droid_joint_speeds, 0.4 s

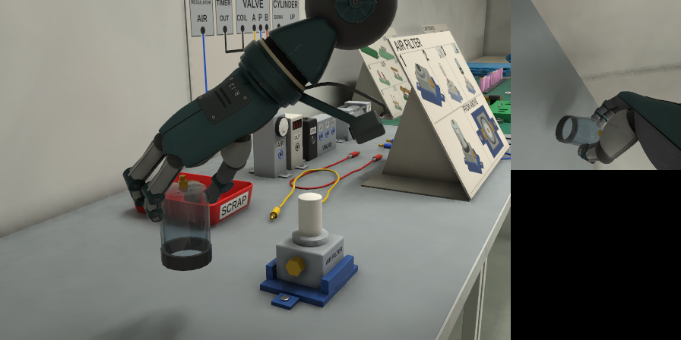R joints -41 85 117 -72 -50, 371 247 134, 57 -12 -81, 20 98 0, 45, tips 15 16 124, 21 77 125, 4 76 125. Torso joints 980. Camera -24 538 297, 69 -68 -27, -71 -70 -3

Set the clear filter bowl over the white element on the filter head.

[0.22, -0.36, 0.56, -0.20, 0.01, 0.68, 0.000, 0.000, 0.000, 0.000, 0.000, 0.000, 0.000, 0.000, 0.000, 0.000]
